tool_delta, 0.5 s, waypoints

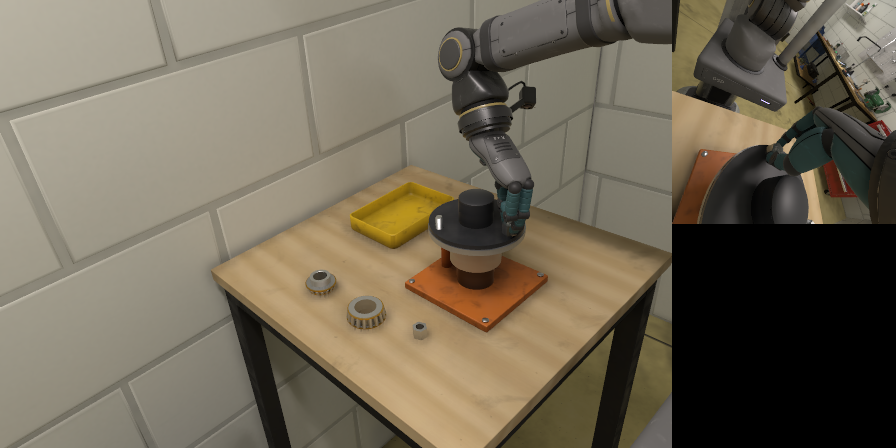R 177 377 590, 0 100 0, 16 0 -99, 5, tips 16 27 104, 14 51 105, 5 37 55. Base. Camera 504, -6 51 86, 99 12 0

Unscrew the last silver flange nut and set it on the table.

R500498500500500594506t500495500i499505500m500500501 B500500500
